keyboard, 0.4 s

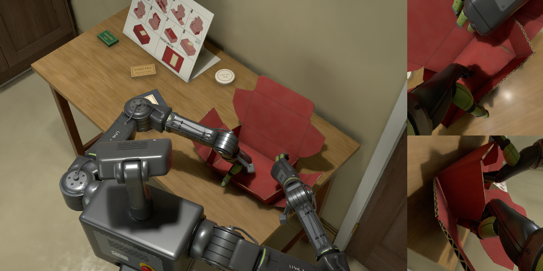R 275 1435 936, 49 57 65, -79 -1 61, 0, tips 16 39 124, 18 52 125, 8 52 124, -12 74 122, -28 76 109. L 91 1464 924, -23 95 -20, -71 -31 -64, 96, tips 15 12 123, 21 -106 124, 4 -103 124, -12 -107 121, -28 -105 102. Base. Camera 1497, -1 80 60, 100 1 0

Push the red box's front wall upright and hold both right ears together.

R> a6 f6 s10 k4 j3 L> a8 r1 w8 k1 e12 j1
